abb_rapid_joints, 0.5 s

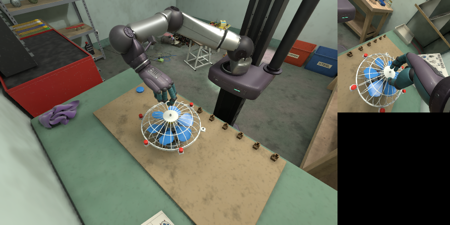R joints 57 71 94 74 -31 92 -79, 526 -41 232, -2 7 -100, -22 97 7, 27, tips 15 26 124, 24 68 125, 6 67 125, -10 40 66, -21 39 59. Torso joints 667. Base. Camera 795 263 626, -45 -48 -76, -70 71 -3
MoveAbsJ [56.8,70.7,93.8,74.1,-31.5,92.5,-79.3], vmax, fine, tool0;
g_MoveTo 26.5;
Set_thumb [15.1,26.1,124.0];
Set_index [24.1,67.7,125.4];
Set_middle [6.0,67.5,125.0];
Set_ring [-9.9,40.3,66.0];
Set_little [-21.2,38.9,59.4];
Set_torso [667.0];
Set_base [0.0,0.0,0.0];

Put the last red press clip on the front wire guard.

MoveAbsJ [86.9,68.2,96.4,88.0,-31.8,80.9,-67.6], vmax, fine, tool0;
g_MoveTo 26.2;
Set_thumb [15.2,25.9,124.0];
Set_index [24.1,67.7,125.3];
Set_middle [6.0,67.5,124.9];
Set_ring [-9.9,40.3,66.2];
Set_little [-21.0,39.5,58.7];
Set_base [-0.1,0.1,0.0];
